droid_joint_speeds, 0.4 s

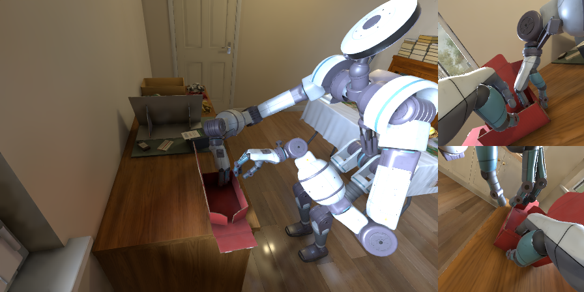R joints 77 26 -49 93 74 -79 -38, 715 15 25, 0 -2 -100, 5 100 -2, 4, tips 22 56 151, 30 79 153, 6 81 153. L joints 43 28 -35 136 -17 -76 43, 648 86 113, 56 1 -83, -83 3 -56, 22, tips 21 -31 153, 30 -61 147, 6 -85 154. Torso joints 401. Base. Camera 926 737 726, -21 -80 -56, -97 23 4

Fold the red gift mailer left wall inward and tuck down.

[0.00, 0.00, 0.00, 0.00, 0.00, 0.00, 0.00, 1.00, 0.000, 0.000, 0.000, 0.000, 0.000, 0.000, 0.000, 0.000, 0.000, 0.32, 0.21, 0.50, -0.30, 1.15, -0.23, -0.21, 0.60, 0.000, 0.018, 0.000, 0.000, -0.051, 0.010, 0.000, -0.017, 0.001, 0.002, 0.000, 0.000, 0.000]
